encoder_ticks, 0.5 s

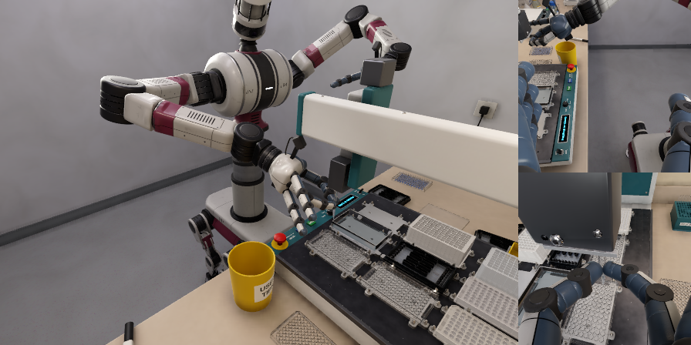R joints 111 63 60 108 21 27 -8, 693 -295 237, 90 24 -37, 25 -97 0, 0, tips 0 -11 144, 23 98 133, 0 6 146, -23 97 134. L joints 150 42 27 106 27 -58 -18, 472 97 390, -9 -94 -33, -99 11 -3, 126, tips 0 76 145, 23 -74 147, 0 -74 147, -23 -74 147. Torso joints 236. Camera 965 -722 566, -67 57 -47, 65 76 -1
3308,2764,2728,3280,2281,2355,1960,0,0,-11,144,23,98,133,0,6,146,-23,97,134,3750,2523,2356,3250,2356,1390,1843,126,0,76,145,23,-74,147,0,-74,147,-23,-74,147,236

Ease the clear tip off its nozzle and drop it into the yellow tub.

3273,2765,2743,3277,2239,2356,1987,0,0,3,137,23,88,141,0,-18,133,-23,86,141,3751,2523,2356,3251,2356,1391,1843,126,0,76,145,23,-74,147,0,-74,147,-23,-74,147,236
